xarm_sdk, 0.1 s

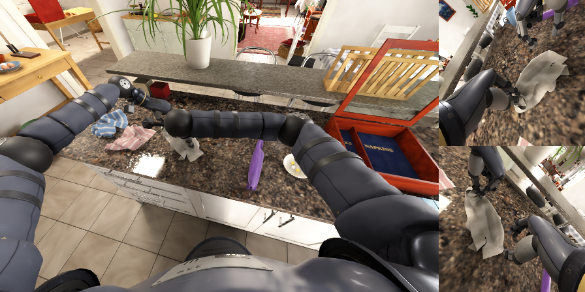R 514 57 100, 2 -1 -100, 98 -20 2, 36, tips 15 21 124, 24 72 125, 6 73 125, -10 40 66, -21 39 59. L 639 176 83, 1 -2 -100, -23 97 -2, 0, tips 17 -39 125, 27 -49 125, 6 -45 123, -10 -43 56, -22 -41 51. Base. Head -6 52. Camera 125 -7 545, 62 -6 -78, -10 -100 0
right.set_servo_cartesian([514.4, 57.3, 99.5, 178.7, 0.3, 78.2])
right.set_gripper_position(316)
right.move_thumb(14.9, 21.5, 124.0)
right.move_index(23.5, 71.7, 125.0)
right.move_middle(6.4, 72.6, 125.1)
right.move_ring(-9.6, 40.3, 66.1)
right.move_little(-21.1, 38.7, 59.3)
left.set_servo_cartesian([638.8, 175.9, 83.0, -179.0, 0.1, -166.9])
left.set_gripper_position(0)
left.move_thumb(17.3, -39.0, 124.8)
left.move_index(26.8, -48.7, 125.2)
left.move_middle(6.2, -45.1, 123.2)
left.move_ring(-9.8, -43.2, 56.0)
left.move_little(-21.5, -41.5, 50.7)
base.move(0.0, 0.0, 0.0)
head.move(-5.7, 51.7)

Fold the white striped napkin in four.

right.set_servo_cartesian([515.0, 71.5, 74.4, 178.7, 0.3, 74.7])
right.set_gripper_position(318)
right.move_thumb(15.0, 21.3, 124.1)
right.move_index(23.5, 71.8, 125.0)
right.move_ring(-9.7, 40.4, 65.6)
right.move_little(-20.9, 38.6, 59.2)
left.set_servo_cartesian([638.8, 175.7, 82.9, -179.0, 0.1, -166.9])
left.move_thumb(18.9, -68.5, 110.7)
left.move_index(19.6, -35.7, 119.5)
left.move_middle(4.4, -36.2, 117.8)
left.move_ring(-9.9, -43.5, 55.9)
left.move_little(-21.1, -41.5, 50.6)
